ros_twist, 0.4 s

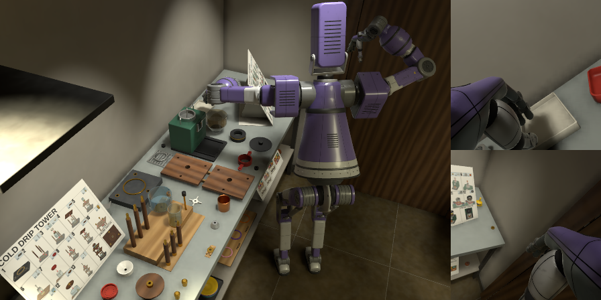R 423 -251 401, 0 0 -100, 99 16 0, 96, tips 15 -12 123, 21 106 124, 4 106 125, -13 107 122. L 544 492 66, 14 26 -95, -46 -84 -30, 21, tips 15 -29 124, 24 -65 126, 6 -64 125, -10 -40 67. Base. Camera -1406 555 1313, 77 -6 -64, -7 -100 1

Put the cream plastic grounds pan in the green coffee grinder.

right_twist: {linear: {x: 0.000, y: 0.000, z: 0.000}, angular: {x: 0.00, y: 0.00, z: 0.00}}
right_gripper: {position: 0.096}
right_thumb: {thumb_x: 0.000, thumb_y: 0.000, thumb_z: 0.000}
right_index: {index_x: 0.000, index_y: 0.000, index_z: 0.000}
right_middle: {middle_x: 0.000, middle_y: 0.000, middle_z: 0.000}
right_ring: {ring_x: 0.000, ring_y: 0.000, ring_z: 0.000}
left_twist: {linear: {x: 0.002, y: -0.005, z: -0.106}, angular: {x: 0.01, y: -0.01, z: 0.00}}
left_gripper: {position: 0.011}
left_thumb: {thumb_x: 0.000, thumb_y: -0.013, thumb_z: 0.000}
left_index: {index_x: 0.000, index_y: 0.015, index_z: 0.002}
left_middle: {middle_x: 0.000, middle_y: 0.013, middle_z: 0.000}
left_ring: {ring_x: 0.000, ring_y: 0.000, ring_z: 0.000}
cmd_vel: {linear: {x: 0.000, y: 0.000}, angular: {z: 0.000}}
